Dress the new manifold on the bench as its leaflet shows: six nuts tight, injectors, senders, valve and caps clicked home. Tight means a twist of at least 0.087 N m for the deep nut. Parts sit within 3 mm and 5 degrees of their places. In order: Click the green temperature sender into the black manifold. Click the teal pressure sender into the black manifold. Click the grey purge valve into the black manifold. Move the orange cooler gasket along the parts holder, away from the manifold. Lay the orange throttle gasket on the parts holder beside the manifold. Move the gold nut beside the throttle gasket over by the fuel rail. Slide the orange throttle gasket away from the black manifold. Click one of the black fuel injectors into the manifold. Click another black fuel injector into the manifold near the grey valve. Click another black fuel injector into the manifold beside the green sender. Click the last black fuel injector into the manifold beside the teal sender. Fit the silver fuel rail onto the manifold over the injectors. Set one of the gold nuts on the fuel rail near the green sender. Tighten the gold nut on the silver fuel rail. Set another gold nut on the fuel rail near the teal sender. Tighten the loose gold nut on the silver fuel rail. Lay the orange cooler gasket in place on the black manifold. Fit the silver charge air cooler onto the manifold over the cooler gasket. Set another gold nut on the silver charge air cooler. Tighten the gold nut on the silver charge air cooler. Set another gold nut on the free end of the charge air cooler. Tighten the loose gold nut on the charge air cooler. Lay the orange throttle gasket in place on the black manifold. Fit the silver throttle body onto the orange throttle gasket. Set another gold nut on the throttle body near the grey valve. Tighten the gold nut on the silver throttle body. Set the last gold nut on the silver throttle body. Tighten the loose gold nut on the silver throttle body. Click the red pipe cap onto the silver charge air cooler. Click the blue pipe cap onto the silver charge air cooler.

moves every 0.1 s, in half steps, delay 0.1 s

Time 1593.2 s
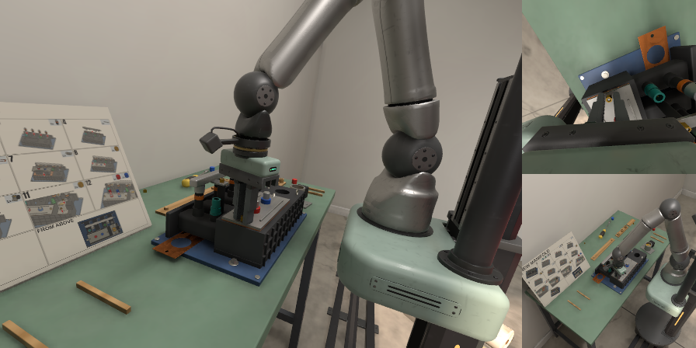C515 R498558365500600500418500558015e552431390

R500500500500388498500
R500500500498388500500
R500500500498390500500
R500500502500394500500
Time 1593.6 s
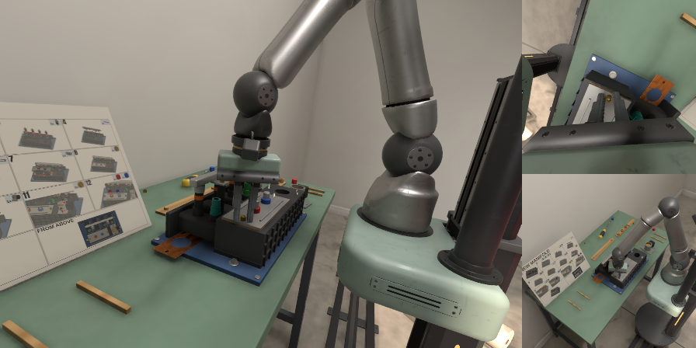C515 R498558365500600500403500477015e550432394

R500500500500406500500
R500500500500426500485
R500500500500460500500
R500500500500488500500
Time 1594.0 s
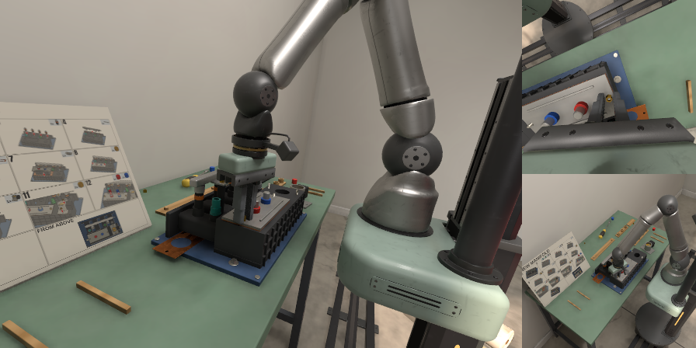C515 R498558365500600500440501420015e549433399

hold
hold
hold
hold
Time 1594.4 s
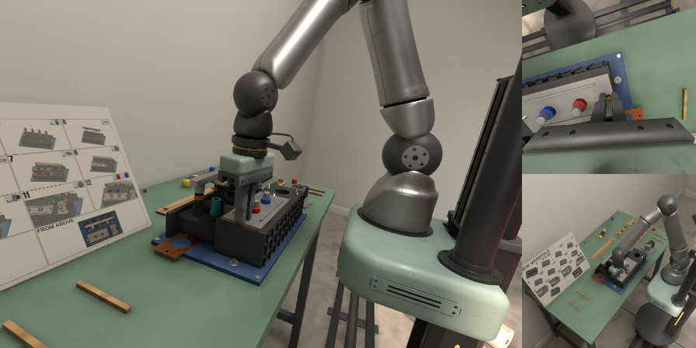C515 R498558365500600500445500417009e549433399

hold
R500500500500538500500
R500500500500576500500
R500500500500598500500
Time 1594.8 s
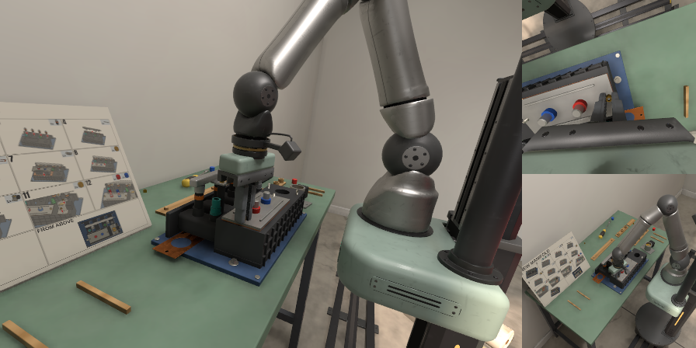C515 R498558365500600500436500423009e549433398

R500500500500608500500
R500500500500610500500
R500500500500612500500
R500500500500612500500
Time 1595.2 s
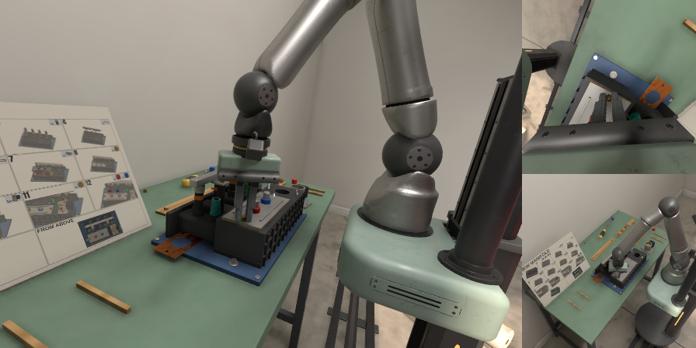C515 R498558365500600500400500491009e551432393

R500500500502612500500
R498500500502612500500
R498500500500612500500
R498500500500612500500
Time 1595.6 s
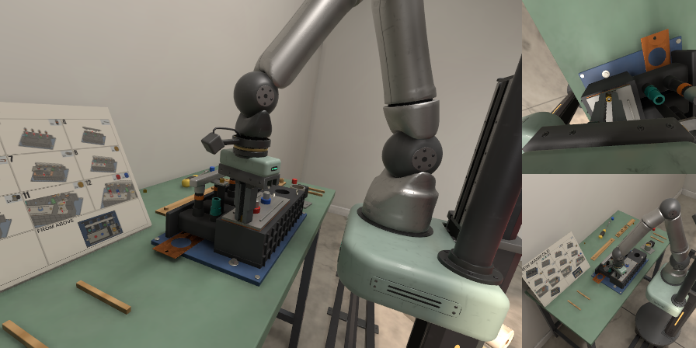C515 R498558365501600500428500569009e552431389

R498500500500612500500
R498500500501612502500
R498502501501612502500
R498502501500612500500
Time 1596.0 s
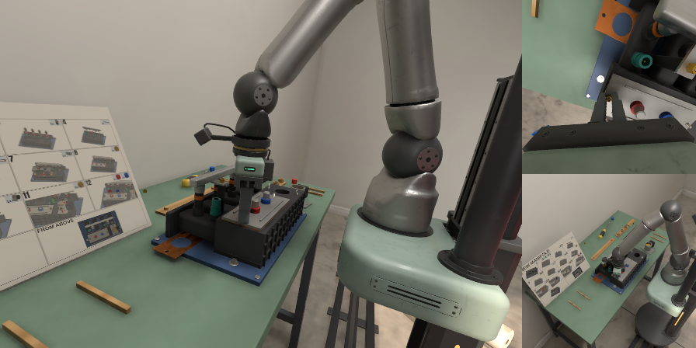C515 R498558365501600500505500600009e553431385

R498502501500612500500
R498502501502612500500
R498502501502612500500
R500502502502612500500
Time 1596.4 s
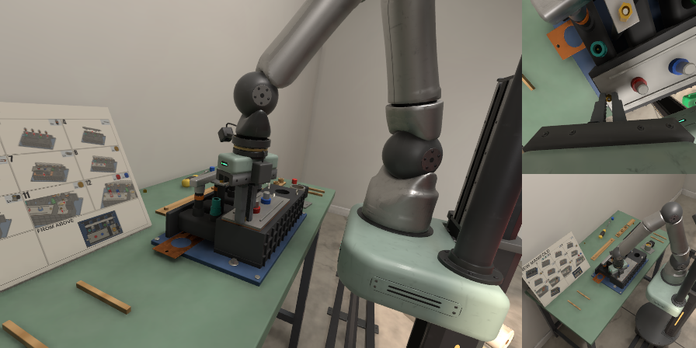C515 R498558365500600500578500562009e554431382

R500502502502608500500
R500502502500594500500
R500502502500576500500
R500502502500544500500
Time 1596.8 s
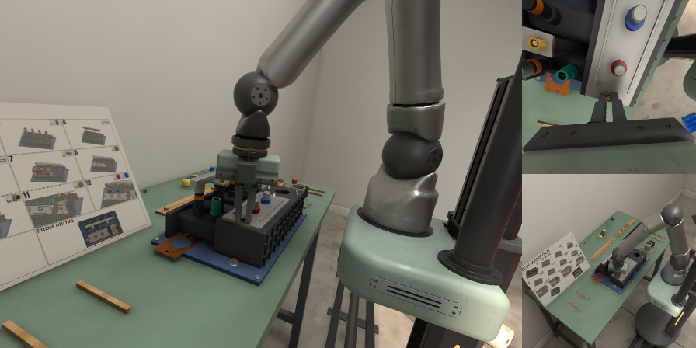C515 R498558365500600500599500489009e555431379

hold
hold
R500502500500502500510
R500502500500500500505
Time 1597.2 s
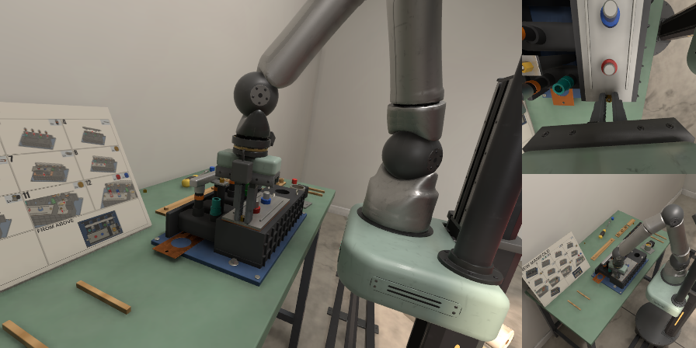C515 R498558365500600500595500470010e555431378

hold
hold
hold
hold
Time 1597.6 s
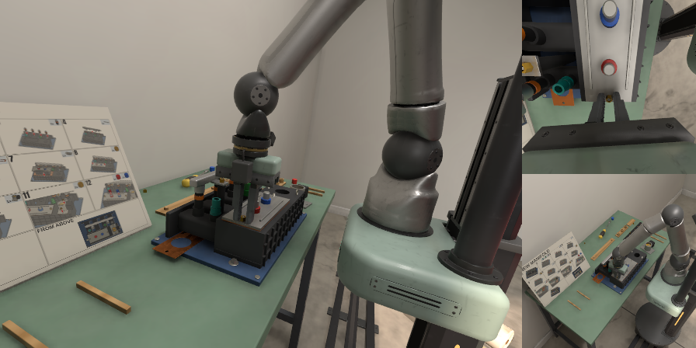C515 R498558365500600500595500470015e555431378

R494482499
R486462499
R460444503
R432434509
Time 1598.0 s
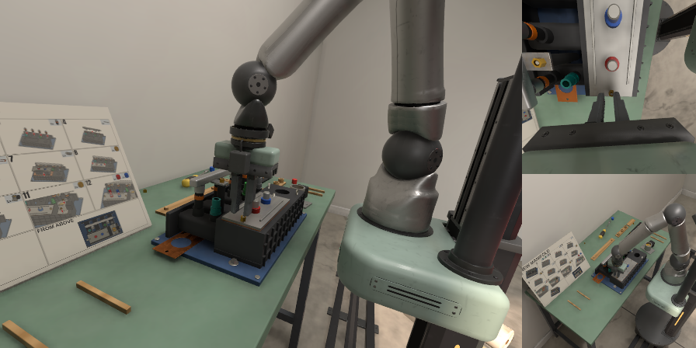C515 R496553365500600500595500470015e557430379

R414438525
R408446544502500500503
R406458560502492500500
R408470569500480502500
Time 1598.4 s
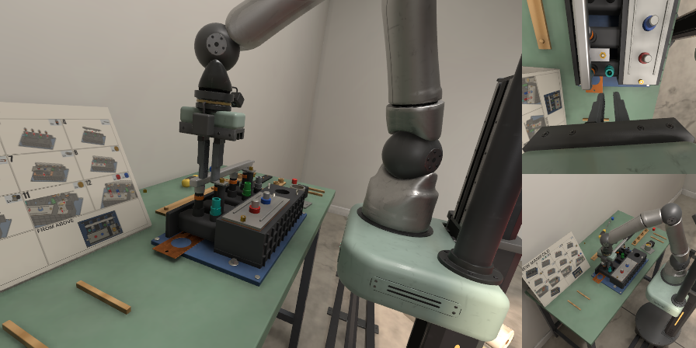C515 R477540372500600501596500471015e553431380

R414480578501462504500
R418488588503446507500
R423496593504438507500
R426502598504434507500
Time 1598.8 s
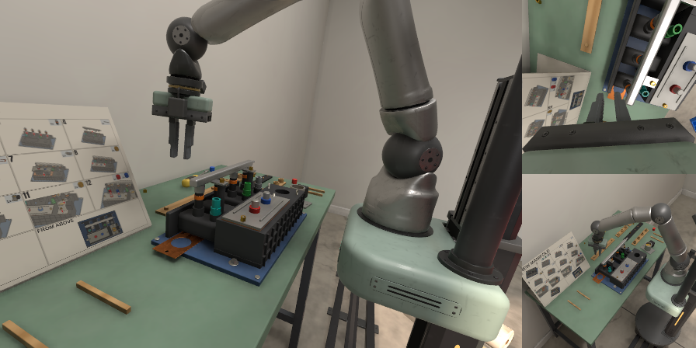C515 R458536390497600501600503503018e542436385

R430510599507430506500
R432516599507426506500
R434526598508424508500
R436534598510422509500
